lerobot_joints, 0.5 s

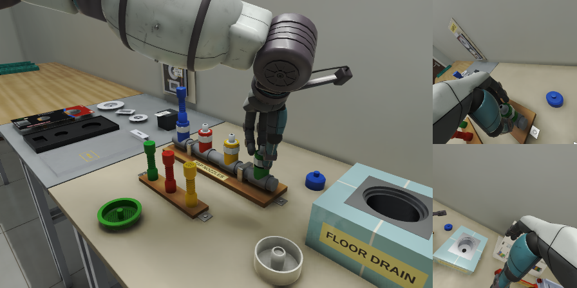R joints 153 31 -78 105 83 -98 72, 694 -1 356, 0 0 -100, 100 0 0, 119, tips 21 -14 152, 30 130 154, 6 130 155. L joints -8 129 42 113 77 -86 116, 729 373 100, 1 -1 -100, -47 -88 0, 42, tips 21 -26 153, 33 -89 155, 9 -90 155. Torso joints 277. Base. Camera 311 22 379, 57 69 -43, 77 -64 0
{"right_j1.pos": 152.6, "right_j2.pos": 31.0, "right_j3.pos": -78.4, "right_j4.pos": 104.8, "right_j5.pos": 82.7, "right_j6.pos": -98.2, "right_j7.pos": 72.4, "right_grip.pos": 100, "right_thumb_x.pos": 21.3, "right_thumb_y.pos": -13.6, "right_thumb_z.pos": 151.9, "right_index_x.pos": 30.0, "right_index_y.pos": 129.6, "right_index_z.pos": 153.6, "right_middle_x.pos": 5.7, "right_middle_y.pos": 130.2, "right_middle_z.pos": 154.5, "left_j1.pos": -7.6, "left_j2.pos": 128.9, "left_j3.pos": 41.8, "left_j4.pos": 113.4, "left_j5.pos": 77.2, "left_j6.pos": -85.9, "left_j7.pos": 116.0, "left_grip.pos": 36, "left_thumb_x.pos": 21.2, "left_thumb_y.pos": -26.4, "left_thumb_z.pos": 153.2, "left_index_x.pos": 33.4, "left_index_y.pos": -89.0, "left_index_z.pos": 154.9, "left_middle_x.pos": 8.5, "left_middle_y.pos": -89.6, "left_middle_z.pos": 154.6, "t1.pos": 277.4, "forward.pos": 0.0, "left.pos": 0.0, "turn_left.pos": 0.0}

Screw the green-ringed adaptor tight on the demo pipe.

{"right_j1.pos": 152.7, "right_j2.pos": 31.0, "right_j3.pos": -78.3, "right_j4.pos": 104.9, "right_j5.pos": 82.7, "right_j6.pos": -98.2, "right_j7.pos": 72.5, "right_grip.pos": 100, "right_thumb_x.pos": 21.2, "right_thumb_y.pos": -13.5, "right_thumb_z.pos": 151.9, "right_index_x.pos": 30.0, "right_index_y.pos": 129.5, "right_index_z.pos": 153.6, "right_middle_x.pos": 5.7, "right_middle_y.pos": 130.2, "right_middle_z.pos": 154.5, "left_j1.pos": -13.6, "left_j2.pos": 139.4, "left_j3.pos": 42.9, "left_j4.pos": 99.4, "left_j5.pos": 98.6, "left_j6.pos": -102.3, "left_j7.pos": 149.9, "left_grip.pos": 24, "left_thumb_x.pos": 21.2, "left_thumb_y.pos": -34.5, "left_thumb_z.pos": 153.2, "left_index_x.pos": 33.3, "left_index_y.pos": -79.6, "left_index_z.pos": 154.9, "left_middle_x.pos": 8.7, "left_middle_y.pos": -81.5, "left_middle_z.pos": 154.6, "t1.pos": 277.7, "forward.pos": 0.0, "left.pos": -0.1, "turn_left.pos": 0.0}
